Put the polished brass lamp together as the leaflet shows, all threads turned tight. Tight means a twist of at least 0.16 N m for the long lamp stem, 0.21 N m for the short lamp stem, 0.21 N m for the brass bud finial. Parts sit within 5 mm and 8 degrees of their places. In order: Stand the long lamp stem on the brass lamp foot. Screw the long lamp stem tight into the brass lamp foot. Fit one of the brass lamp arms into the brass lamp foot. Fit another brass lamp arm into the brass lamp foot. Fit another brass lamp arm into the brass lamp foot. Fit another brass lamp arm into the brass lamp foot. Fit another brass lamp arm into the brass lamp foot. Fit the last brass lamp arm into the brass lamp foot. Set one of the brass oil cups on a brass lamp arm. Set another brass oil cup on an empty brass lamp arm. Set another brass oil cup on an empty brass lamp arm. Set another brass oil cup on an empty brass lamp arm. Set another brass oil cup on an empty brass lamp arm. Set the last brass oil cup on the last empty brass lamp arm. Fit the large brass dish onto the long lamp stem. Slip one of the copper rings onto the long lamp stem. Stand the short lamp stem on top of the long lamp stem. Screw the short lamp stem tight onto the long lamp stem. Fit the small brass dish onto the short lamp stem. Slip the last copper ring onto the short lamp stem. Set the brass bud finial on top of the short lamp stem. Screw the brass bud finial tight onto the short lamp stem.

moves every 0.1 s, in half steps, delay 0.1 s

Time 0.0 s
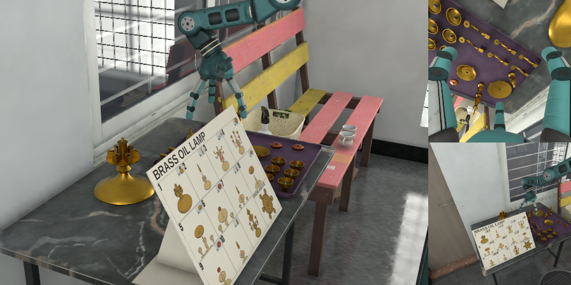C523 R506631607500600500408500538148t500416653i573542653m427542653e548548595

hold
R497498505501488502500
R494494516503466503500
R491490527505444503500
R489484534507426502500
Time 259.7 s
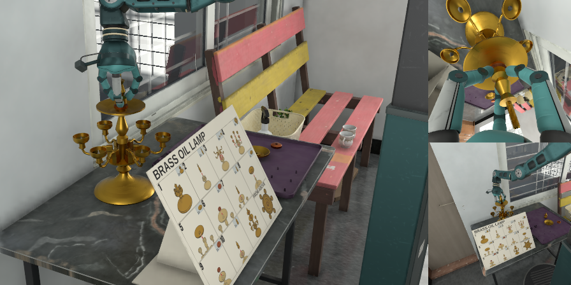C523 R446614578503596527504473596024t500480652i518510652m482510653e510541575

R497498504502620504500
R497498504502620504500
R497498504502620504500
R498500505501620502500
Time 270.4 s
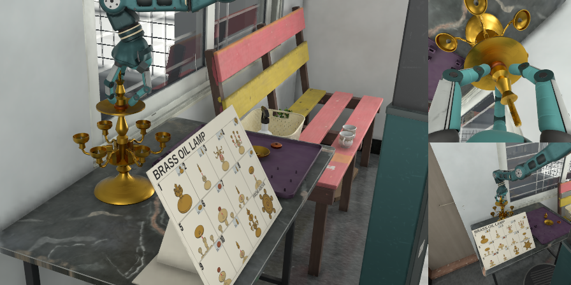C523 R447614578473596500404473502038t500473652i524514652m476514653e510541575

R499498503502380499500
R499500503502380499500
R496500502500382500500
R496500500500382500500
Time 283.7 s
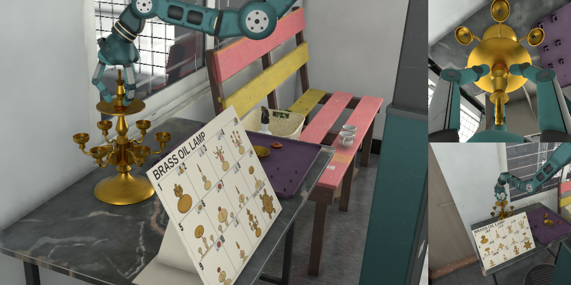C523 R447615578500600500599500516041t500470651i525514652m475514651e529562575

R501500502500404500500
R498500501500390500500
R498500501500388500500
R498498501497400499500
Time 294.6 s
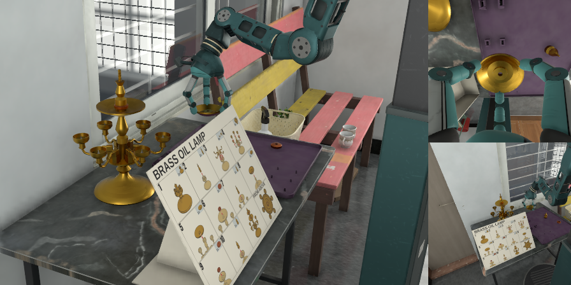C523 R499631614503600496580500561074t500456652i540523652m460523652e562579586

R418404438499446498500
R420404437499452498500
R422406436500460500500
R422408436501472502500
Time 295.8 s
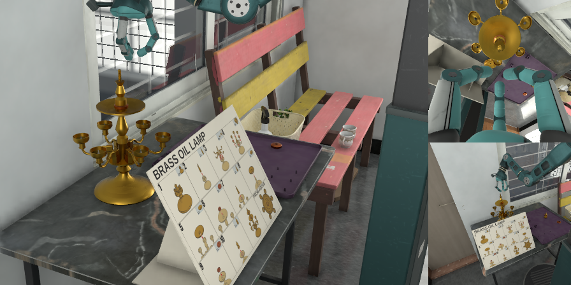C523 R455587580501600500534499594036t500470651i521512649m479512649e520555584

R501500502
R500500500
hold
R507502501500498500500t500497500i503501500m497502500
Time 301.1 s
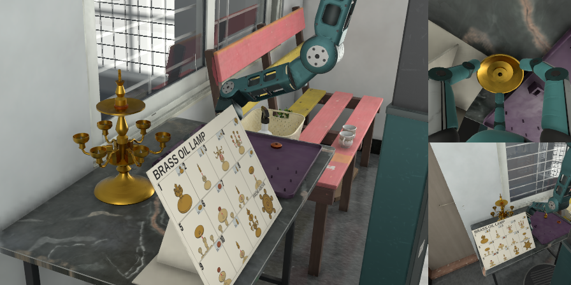C523 R510672578496599491536510593076t500455652i540523652m459524652e570582576

R470398548495508494500
R468390545499502494500
R465382533502494495500
R462378519505488497500
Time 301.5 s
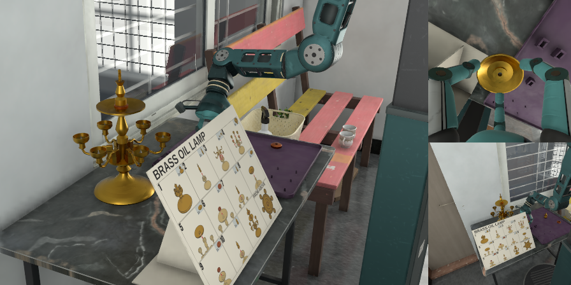C523 R505651587499599488541511591076t500455652i540523652m459524652e569581578

R459378507508486498500
R455380500507488496500
R445384493506492499500
R437388489506498504500i456476478m545475478
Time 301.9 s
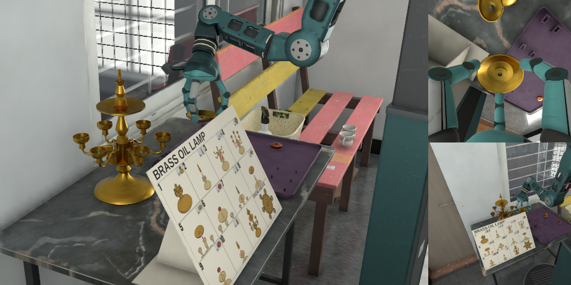C523 R496625590502600493533506594076t500455652i540523652m459524652e559579582

R429394483507504505500i455476478m545475478
R424400477504510505500i455476478m545475478
R415406473503510501500i455476478m545475478
R409412469503510496500i455476478m545475478
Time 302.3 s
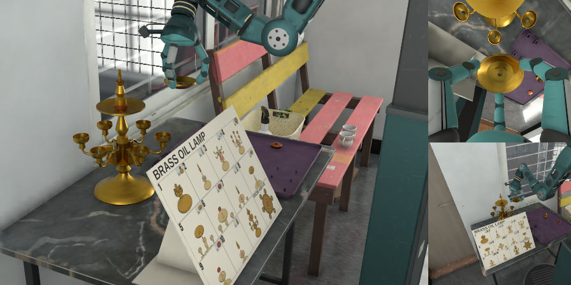C523 R481601587499600498535502594076t500455652i540523652m459524652e544573584

R404422467503516496500i455476478m545475478
R404440469502524499500i455476478m545475478
R429478477501522502500i455476478m545475478
R458510487499516503500i455476478m545475478
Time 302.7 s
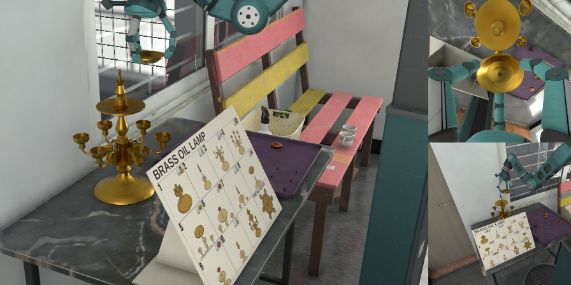C523 R461585580501600500546499589076t500455652i540523652m459524652e525559583

R485516496499508503500i455477478m545476478
R498508501i455477478m545476478
R503502501501500502500i455477478m545476478
Ri455477478m545476478
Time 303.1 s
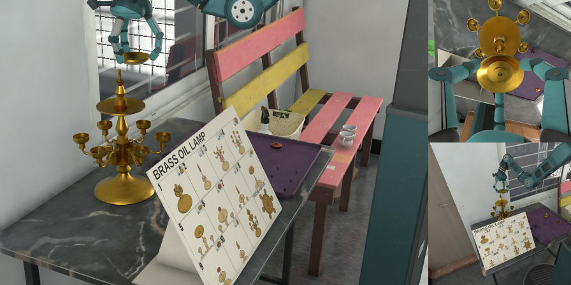C523 R455587578500600500553500585076t500455652i540523652m459524652e523558582

R497502499i455477478m545476478
R485504501i455477478m545476478
R473508500i455477478m545476478
R466510499i455477478m545476478
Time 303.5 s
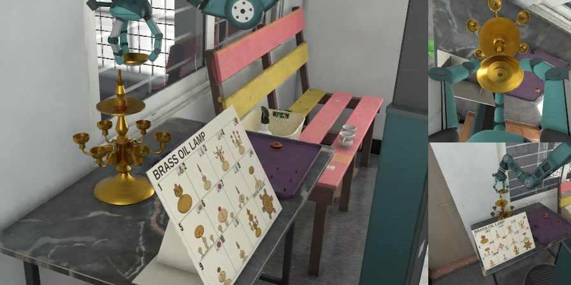C523 R454587578500600500553500585076t500455652i540523652m459524652e522557582

R464510500i455477478m545476478
R471508501i455477478m545476478
R485508501i455477478m545476478
R494508501i455477478m545476478
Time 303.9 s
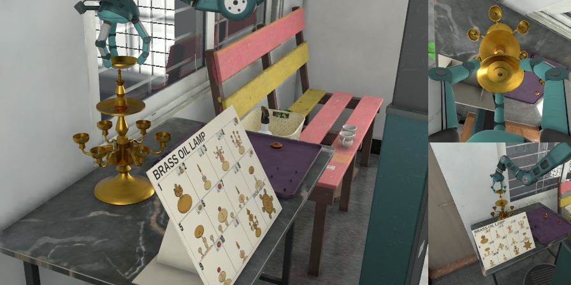C523 R447590578501600500553500585076t500455652i540523652m459524652e518553582

R498508501i455477478m545476478
R500508500i455477478m545476478
R502510499i455477478m545476478
Ri455478478m545476478
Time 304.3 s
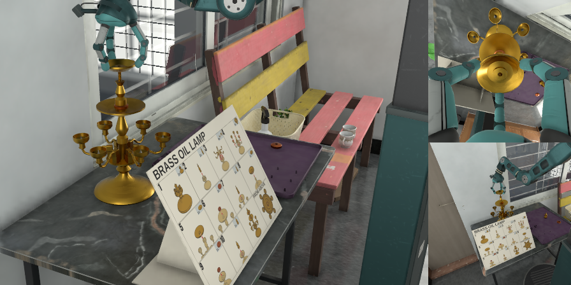C523 R446592578500600500553500585076t500455652i540523652m459524652e518552582

R500502500i455478478m545476478
Ri455478478m545476478
Ri455478478m546476478
Ri455478478m546476478
Ri455478478m546476478
R500508500t500534488i455478478m546477478
R500520500i454478478m546477478
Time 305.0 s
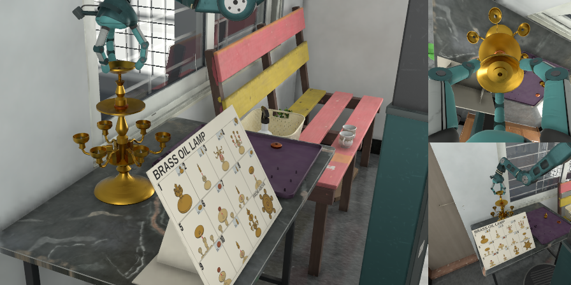C523 R446593578500600500553500585076t500455652i540523652m459524652e518553582

R500528500i454478478m546477478
R500526500i454478478m546477478
R502518499i455478478m546477478
R500510500i454478478m546477478
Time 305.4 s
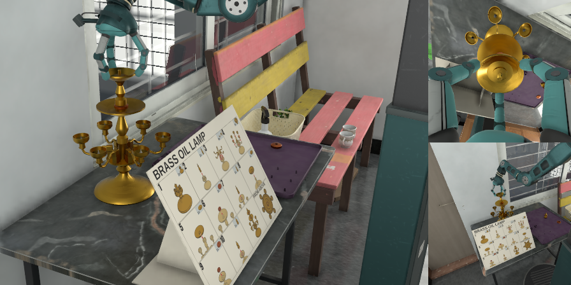C523 R446598578500600500553500585076t500455652i540523652m459524652e519554582

R500504500i454478478m546477478
Ri454478478m546477478
Ri454478478m546477478
R500502500i454479478m546477478
Ri454479478m546477478
Rt500518496i475488493m525487493
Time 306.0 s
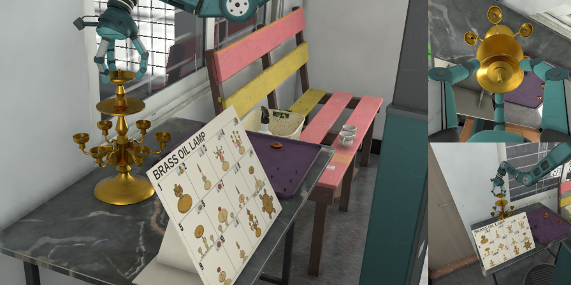C523 R446599578500600500553500585076t500455652i540523652m459524652e519554582

R500502500500502500500t500500501i500500501m500500501
Rt500499500i501500500m499500500
Rt500499500i501501500m499501500
R500502500500502500500t500499500i501500500m499500500
Rt500498500i501501500m499501500
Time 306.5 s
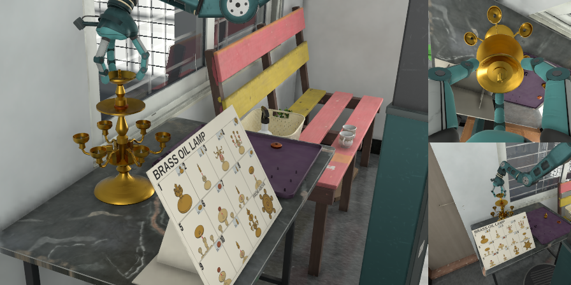C523 R446599578500600500553500585081t500452652i542525653m457525652e519554582

R500498500500500500500t500492500i506503500m494504500
R500492500500498500500
R500486500500496500500t500495500m497502500
R500482500t500499500i501501500
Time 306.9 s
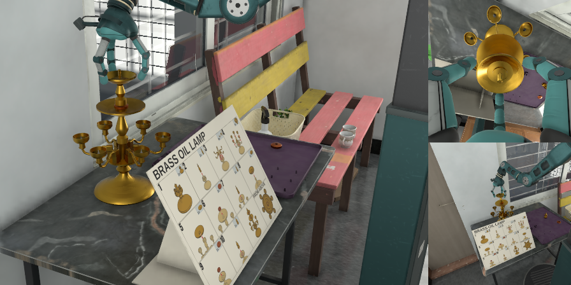C523 R446599578500600500554500584092t500446653i547527653m453527653e519554582

R500486500
hold
hold
hold
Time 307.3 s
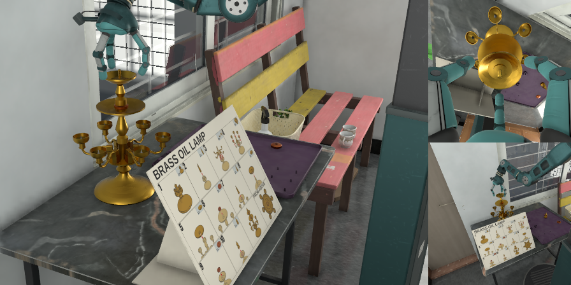C523 R446596578500600500552500585095t500444653i548528653m452528653e519554582

R512488505498494501500t500506500i495497500m505497500
R527478514498486501500t500511500i490494500m510494500
R559480529500482500500t500512500i490494500m510494500
R588490544502482499500t500512500i490494500m510494500
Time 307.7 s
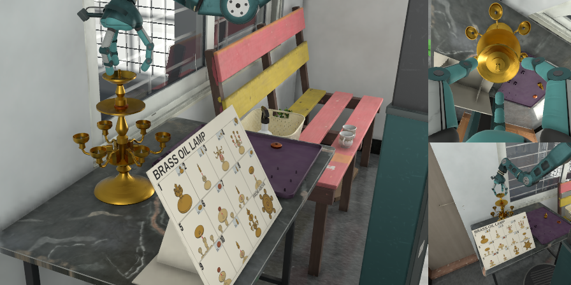C523 R450593580499600499547501588080t500452653i542524653m458524653e520555583

R606504553503488501500t500512500i489494500m510494500
R613516558504496503500t500511500i490494500m510494500
R614528560504508505500t500509498i488493497m512493497
R612536561503520505500t500502500i499499500m501499500
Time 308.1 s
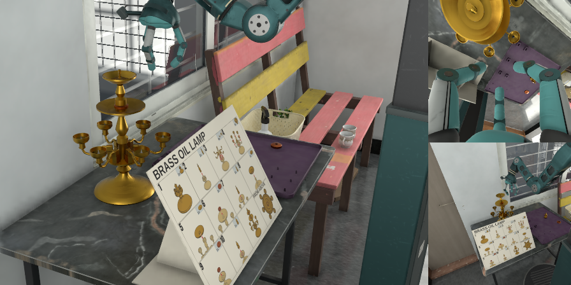C523 R473595591497600502541500591052t500466653i530517653m470517653e534566587

R609542562502526504500t500504499i496497499m504498499
R607544563502528499500t500514496i484491494m516491494
R603548565499528494500t500500501i500500501m500500501
R602552566497530490500i505503502
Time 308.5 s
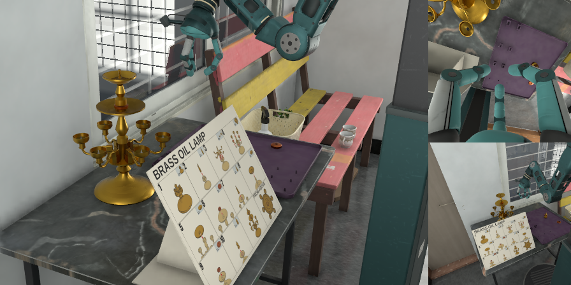C523 R496603605495600504557500582029t500476650i519511649m481511649e556577586

R595556567494530487500
R592560569493532486500
R587568569492540488500t500499500
R583576569494548492500
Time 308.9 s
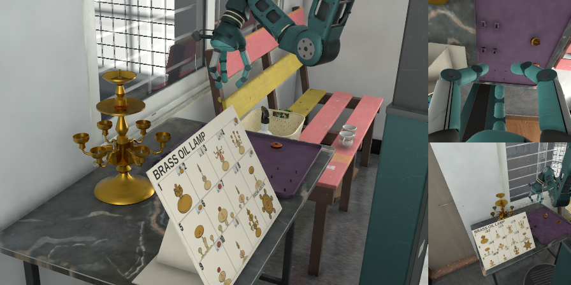C523 R517616619503600498575499566046t500469653i527516653m473516653e568580585

R578580568496554497500
R575584570500560500500
R571586568504562500500
R571588568506562499500
